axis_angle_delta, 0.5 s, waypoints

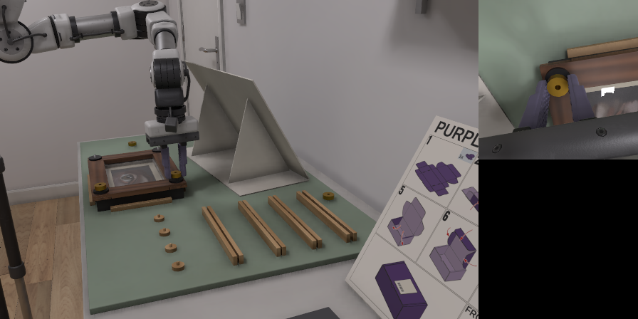R 577 -322 75, 0 0 -100, -100 -7 0, 25. Base. Camera 409 -1378 456, 28 91 -32, 95 -30 -4

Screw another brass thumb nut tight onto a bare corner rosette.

position: 0.0 -0.2 -0.1; rotation: -0.05 0.01 1.00 11.5; gripper: 4.0
base: 0.0 0.0 0.0
